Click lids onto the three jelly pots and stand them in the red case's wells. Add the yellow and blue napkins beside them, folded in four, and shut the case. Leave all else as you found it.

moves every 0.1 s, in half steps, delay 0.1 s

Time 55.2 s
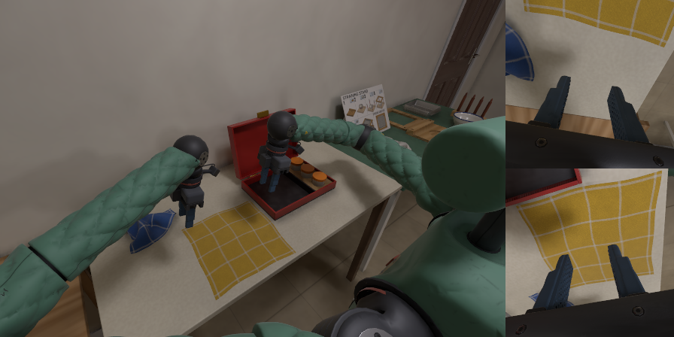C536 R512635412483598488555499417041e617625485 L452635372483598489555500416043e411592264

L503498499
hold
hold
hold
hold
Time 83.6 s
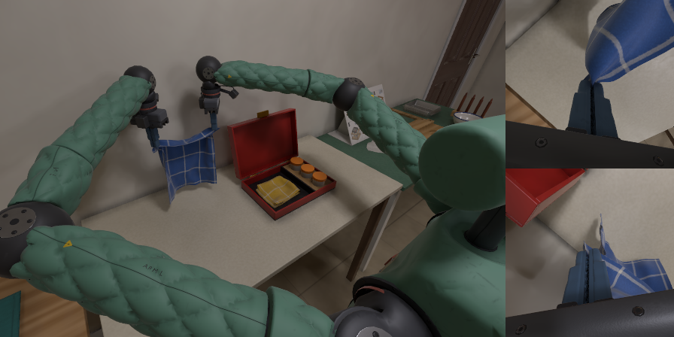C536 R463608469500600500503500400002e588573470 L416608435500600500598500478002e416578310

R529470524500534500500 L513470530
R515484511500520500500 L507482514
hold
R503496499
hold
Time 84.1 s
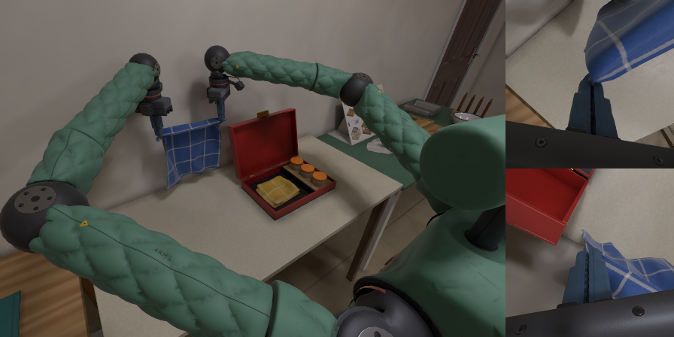C536 R468602474500600500480500402002e593570471 L418602441500600500598500479002e419575317

hold
hold
hold
R504498500
L503496499500498500500
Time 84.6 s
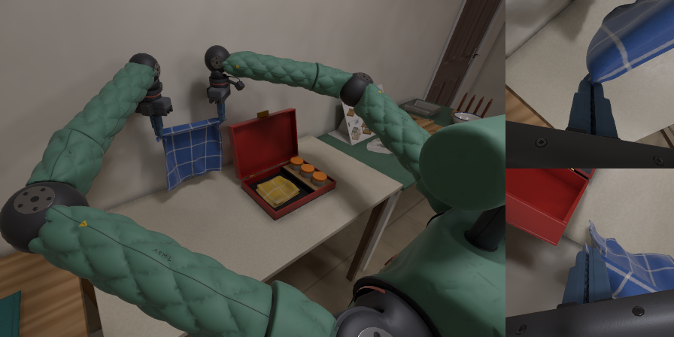C536 R468602474500600500480500402002e594570471 L418602441500600500598500479002e419575317

hold
hold
hold
hold
hold
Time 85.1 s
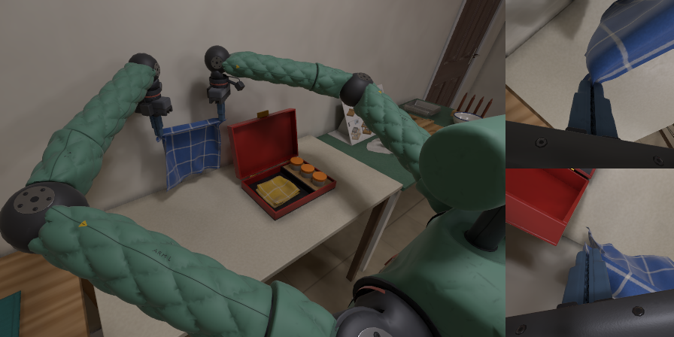C536 R468603474500600500480500402002e594570471 L418602441500600500598500479002e419575317

hold
hold
hold
hold
hold
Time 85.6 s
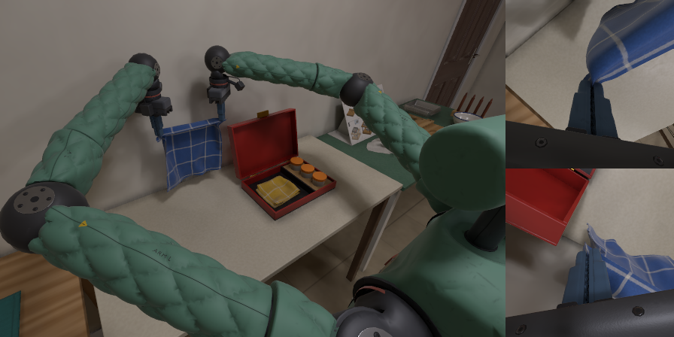C536 R468603474500600500480500402002e594570471 L418602441500600500598500479002e419575317

hold
hold
hold
hold
hold
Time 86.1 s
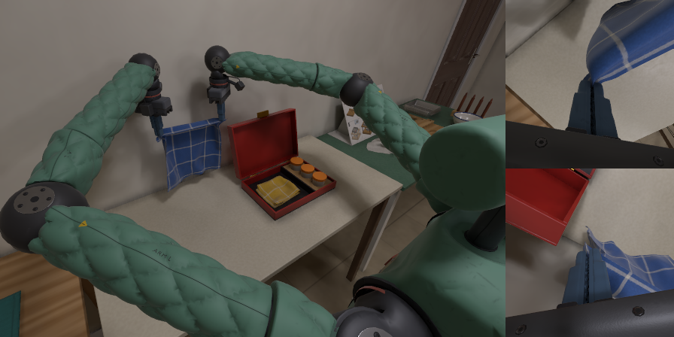C536 R468603474500600500480500402002e594570471 L418602441500600500598500479002e419575317

hold
hold
hold
hold
hold
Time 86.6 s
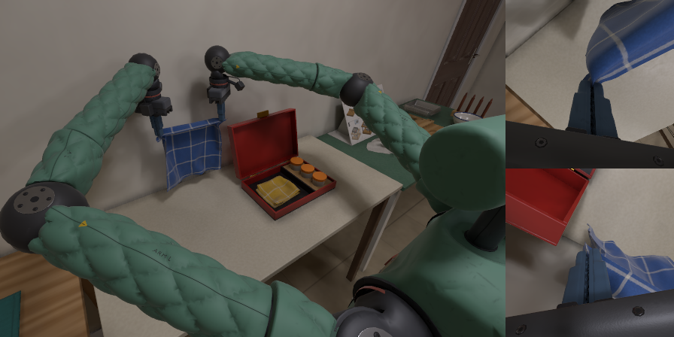C536 R468603474500600500480500402002e594570471 L418602441500600500598500479002e419575317

hold
hold
hold
R505524498 L503524497
R510552493 L507552494
R514570484 L512570483e488536492
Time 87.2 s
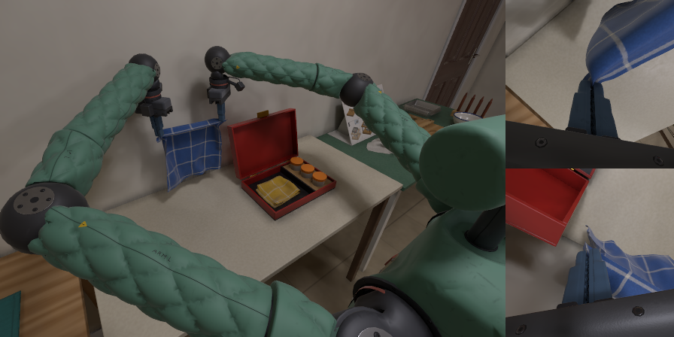C536 R469604474500600500480500402002e594571472 L418604441500600500598500479002e418576317

R521570472 L521570472e487532481
R530564457 L531564455
R540556445 L539554443
R542548440 L542546440
R543548438 L543548438
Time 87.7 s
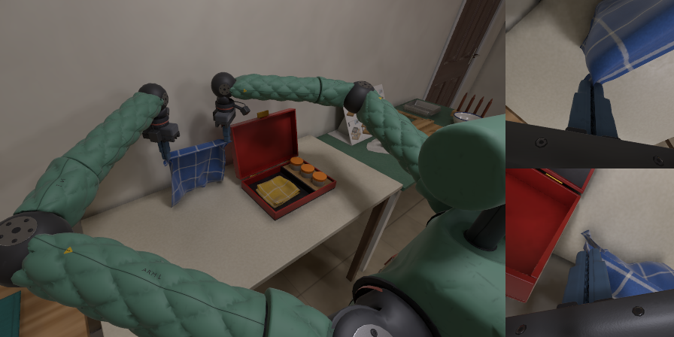C536 R474623465500600501480501402002e600579477 L424623432500600500598500479002e414584306

R542548440 L543548438e489526460
R542548440 L543548438e491522461
R542546440 L543546438e492522459
R543546438e510518507 L541546437
R543548438e510520507 L543546438
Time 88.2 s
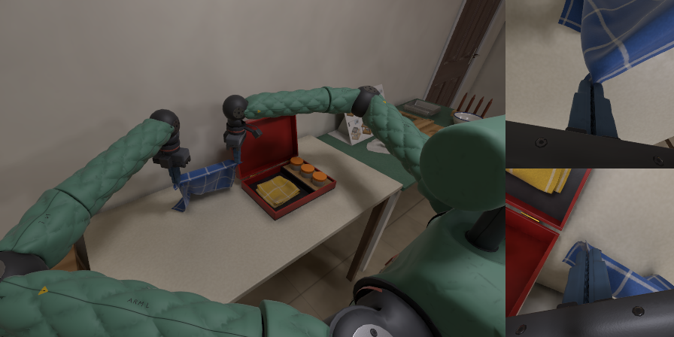C536 R485637448500600501480501402002e608585480 L435637416500600500598500479002e411590291

R543548438 L544548436
R542548440 L540546439
R543548438 L543548438
R541544442 L542546440
R542548440 L541548437e499522462
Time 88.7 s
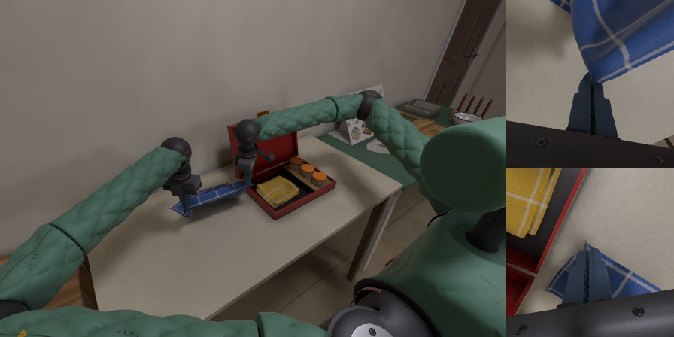C536 R496651431500600501480501402002e611589482 L445651399500600500598500479002e409597278

R542546440 L540546439e500520465
R543548438 L543546438e500524465
R542548440 L543546438e501524463
R542548440 L540548439e503524469
R542546440 L540546439e503524464
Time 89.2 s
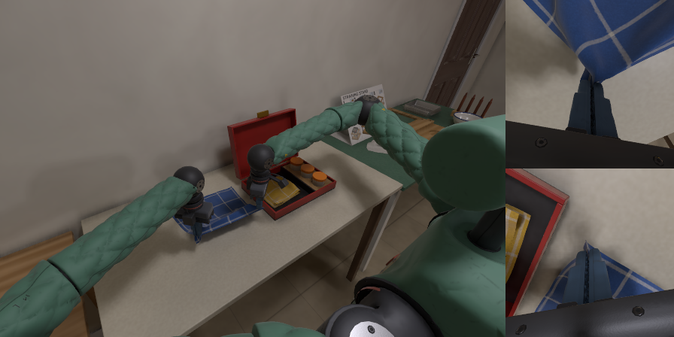C536 R507664415500600501480501402002e612595483 L456664382500600500598500479002e410602265

R541544437 L541544437
R544544436 L542542436
R542536440 L540536439
R536528448 L535528450
R528522462e486514498 L528520462
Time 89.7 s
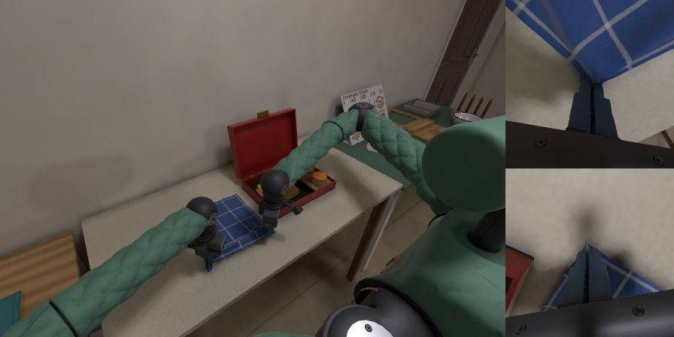C536 R518677398500600500480500402002e608602483 L467677365500600500598500479002e411608254

R515516481 L516514479
R507508494 L505510494
R503504499500502500500 L503504499500502500500
R502500501500504500516 L502500501500502500516
L501498498499502502500
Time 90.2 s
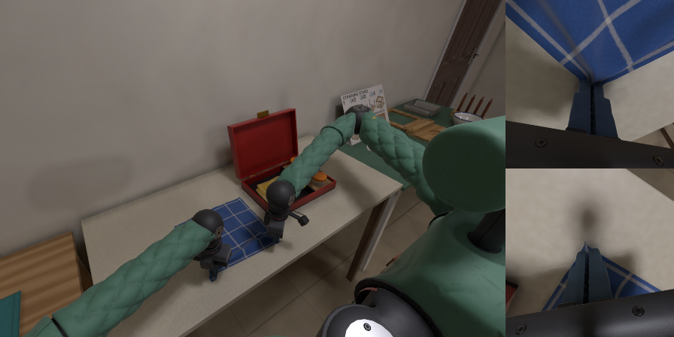C536 R521681393500600500479500402002e606604483 L471681360500600500598500479002e412610250

R503498499500502500534 L501498498499504502534
R503498499500504500500
L502498501500502500500
R502498501500502500500 L502498501500502500500
R502492501 L502492501500504500500
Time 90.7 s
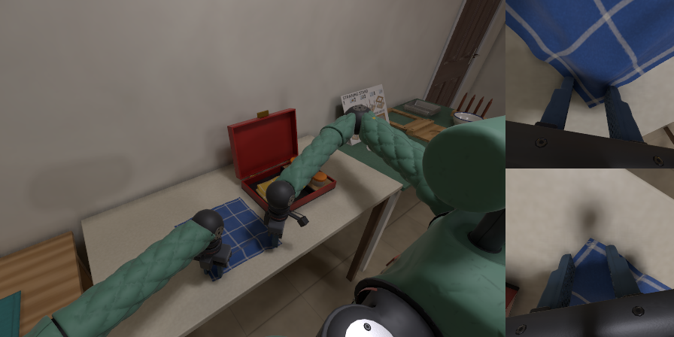C536 R521681393500600500477500403036e606604483 L470681360500600500597500476036e412610251

R501464503501496503500 L499464502499508502500
R498432505500486504500 L496432505497514503500e498472510
R491412516499474508500 L488410512496524505500e498460519
R483408528498464510500 L478404521493532506500
R477412538498460510500e537470506 L466410531490534507500
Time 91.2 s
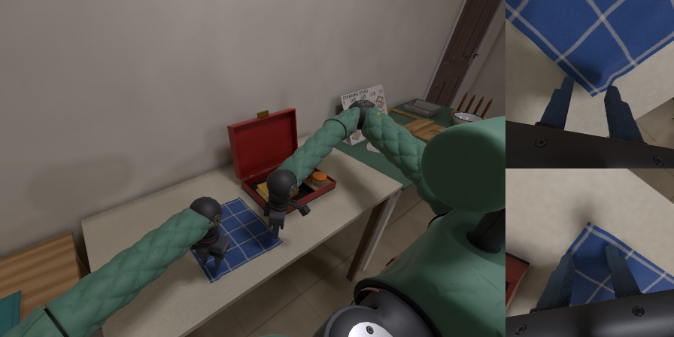C536 R520669395497600500487499401036e610597483 L468669362498600498594501465036e412605252

R471416546498460510503e535472505 L459416538490536507503
R466422552498460510500 L452422544490536507500
R466426557500462511503 L451428546490536507506
R467432555500462511500 L451432546492536507500
R467434553500460511500 L452434544492536507500
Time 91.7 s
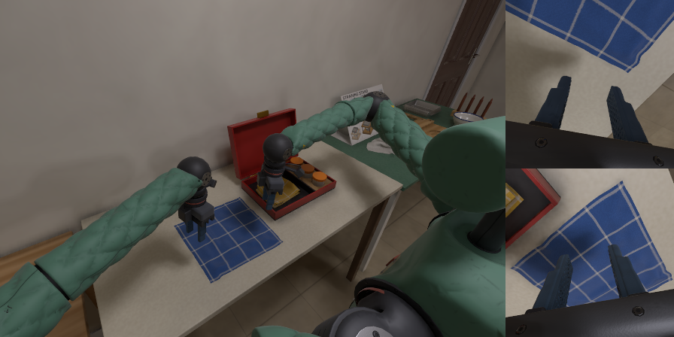C536 R511647408489599495524498403041e619590484 L456647372491599491577502436042e411596262

R474446543498460510500 L460446535492534507500
R479458532498464510500 L470458528493532506500
R490476517499478506500 L485476515496520505500
R499490506500492504500 L497490503
R503498499
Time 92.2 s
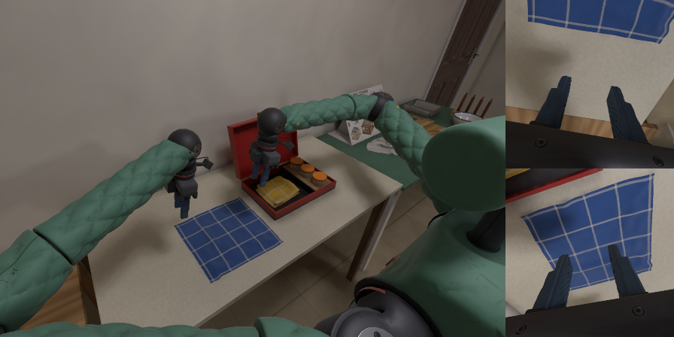C536 R504635419483598489554500416041e623591485 L446635381483598489555500416042e411591270

L503498499500500500500
hold
hold
hold
R501498498
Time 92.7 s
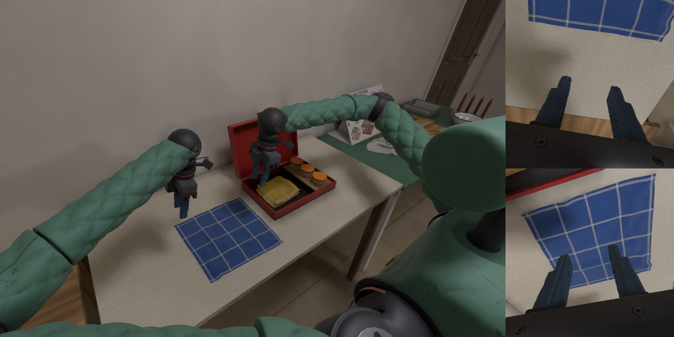C536 R504635419482598489555500416041e624592485 L446635381483598489554500416042e410591270

hold
hold
hold
R503532499502498495500e485510500 L510530502503498497500e498512504
R503568499506498492503 L516566503505498494503e496526500
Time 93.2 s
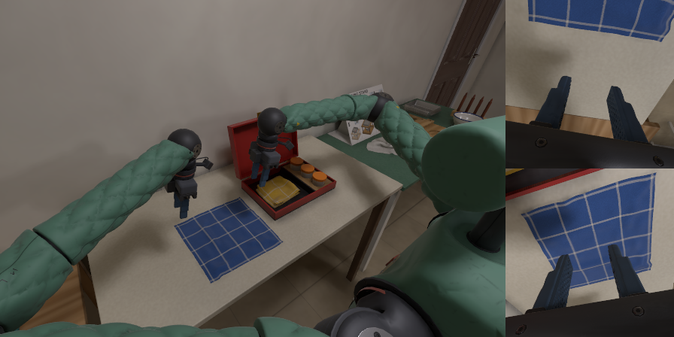C536 R504635419482598489555500416041e624592485 L446636381483598489555500416042e410591270

R499588497507498490500 L517588501507498490500e495536496
R499596497507496490504 L519594502507496490500
R501598498506496492500 L517596501506496492500
R503596499506498492500 L519594502507498490500
R505586498507498490500 L515586500509498491500
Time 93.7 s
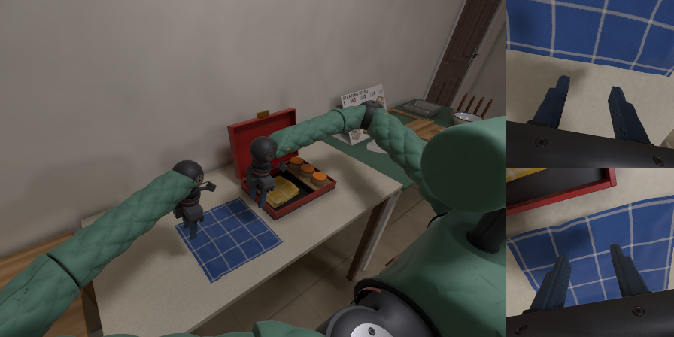C536 R503661418492600494557500418045e617600485 L450661382492599494557500418045e409600268

R505580498509496491500 L512580499509496491500e499532493
R504562500508496493500 L509562500506496492500e498526495
R504544500505498494500e476516496 L506542501505498494500e500524500
R504530502 L504530502e498516504
R502518501 L502518501
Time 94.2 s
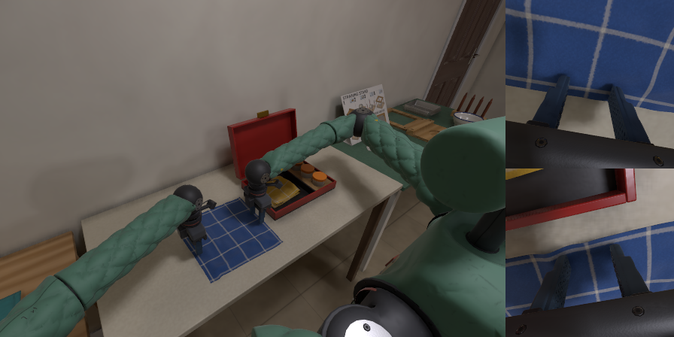C536 R504680418500600500559500419045e610607484 L452679382499600500559500419045e409608265

R503508499500500500500 L504508500
R503500499500500500492 L504500500500500500493
hold
R503502499500502500490 L502500501500502500490
R503502499500504500490 L502500501500504500492
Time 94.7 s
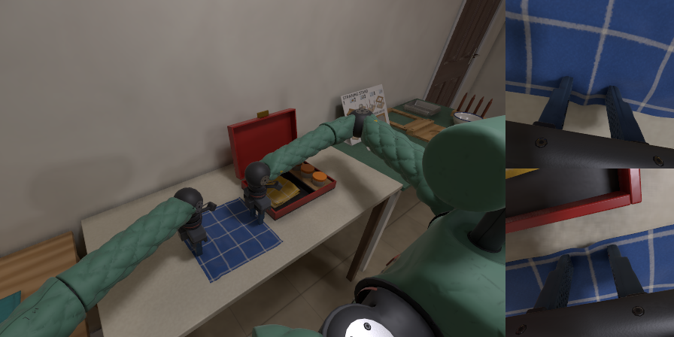C536 R504681418500600500559500419035e610608484 L452681382499600500559500419035e409609265

R503500499500504500490 L502500501500504500490
R503500499500502500492 L503500499500502500492
R503502499500502500490 L503500499500502500490
hold
R503500499500502500492 L503500499500502500492
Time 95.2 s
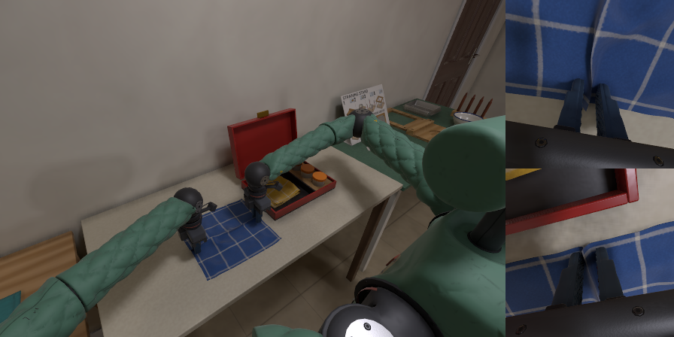C536 R504681418500600500557500418016e609608484 L452681382500600500557500418015e409609265

R503500499500504500492 L503500499500504500492
R503500499500504500495 L503498499500504500495
R503498499 L503496499
R503496499 L503494499
hold
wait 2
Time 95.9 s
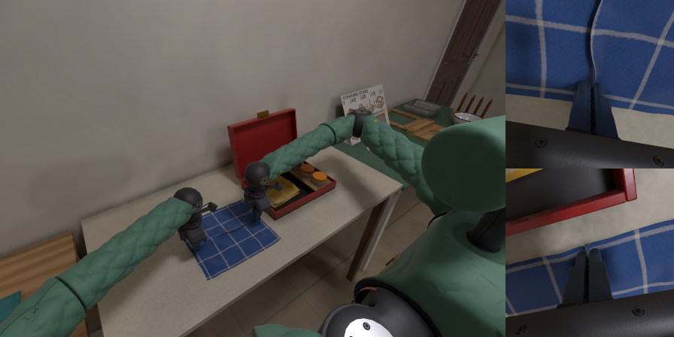C536 R504681418501600500555500416002e609608484 L452681382500600500555500416002e409609265

R503496499
hold
R503496499
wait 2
R502472496 L502472496
R501444492 L501444494
R501422487500498500500 L502424490500498500500
R500412485 L504412486
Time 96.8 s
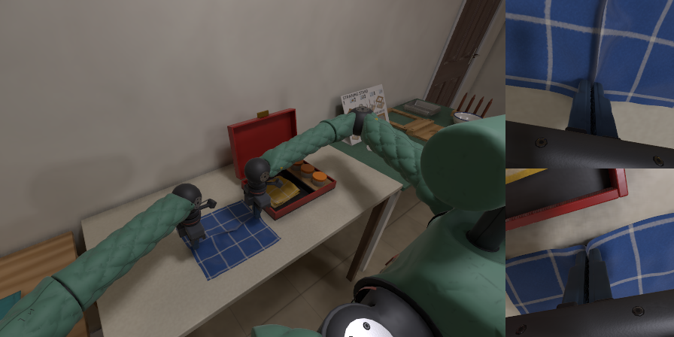C536 R504675418500600500555500416002e610605484 L452675382500600500555500416002e409607264

R499404487 L502404486500498500500e503470488
R496408489500498500500e491454491 L500406491e503468499
R482422505 L485420509500498500500e501474512
R467442525 L470442528
R455482548 L455482548
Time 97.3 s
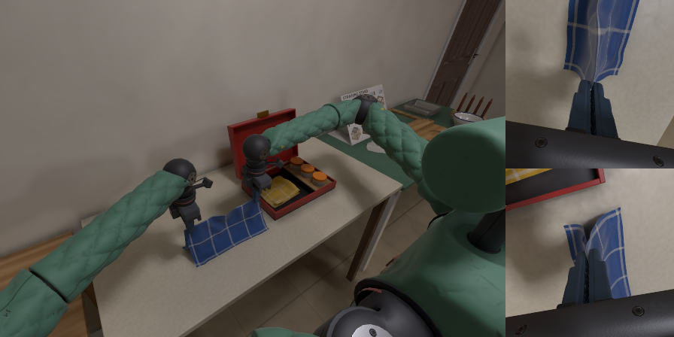C536 R502652415500600501557500418002e608592482 L451652380500600501556501417002e410600261

R445512563500498500500 L444512562
R445534565 L445532565
R447540564 L449540565e495510561
R456548559501500503500 L456548559501498503500e495510559
R461556557 L460554555e496518557
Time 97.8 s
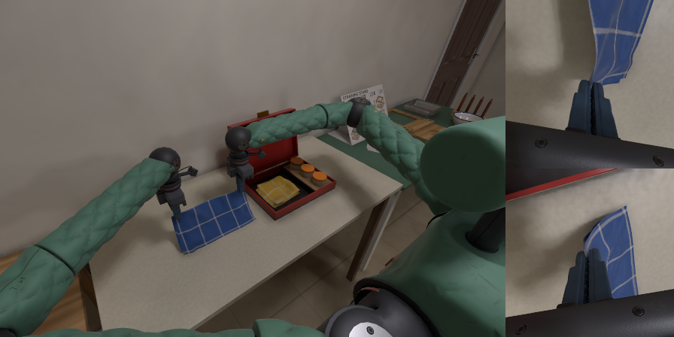C536 R487655431502600500557499418002e602596481 L436656396501600500557499418002e409600273

R464562556 L463560553e497526560
R462564555 L464564556e498528563
R463560553 L465562554e500526564
R466556552 L466556552e501526557
R473542545 L471540544e502522554
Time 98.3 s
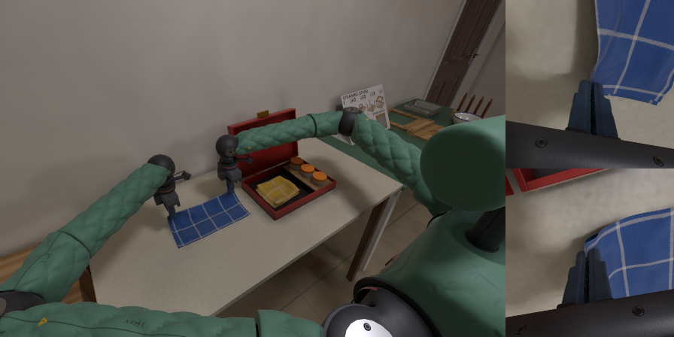C536 R476672447501600500557499418002e597606480 L425672412500600499557499418002e409605287

R478530534502500501524 L478530534502500501524
R490514517 L490514517
hold
hold
L503496499
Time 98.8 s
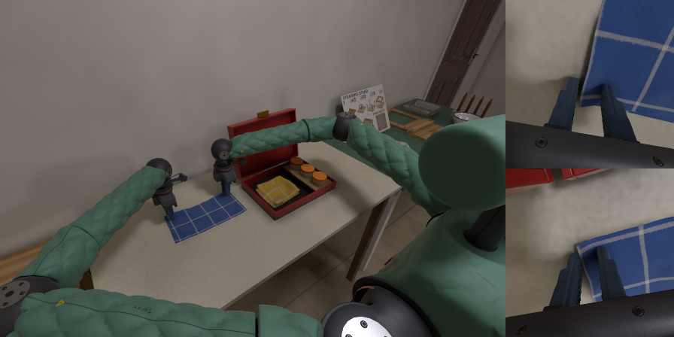C536 R470680454501600500557499418026e594610479 L420680419500600500557500418026e409608293

hold
R502496501 L502496501
R502482501 L502484501
R501464498 L503470499
R501448494 L503460497
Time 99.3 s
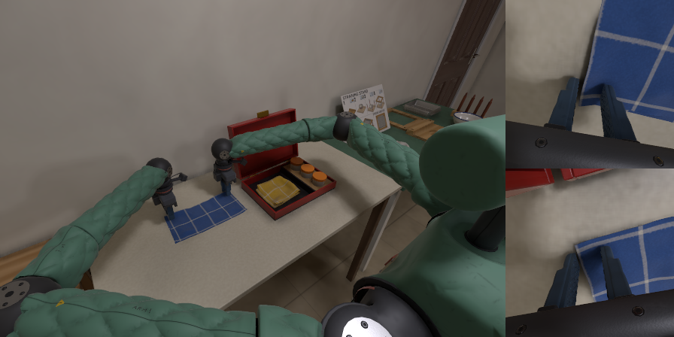C536 R470678455501600500557500418026e594609479 L419679419500600500557500418026e409607293

R500440489499496502500 L504454495
R498434484497478501500 L502446495497500503500
R495434476493460501500 L503442493495500506500e503476517
R492436468493450501500e476484489 L505442489495500506500e503474512
R490440463493448501509e471484487 L504440486495500506503e502478505
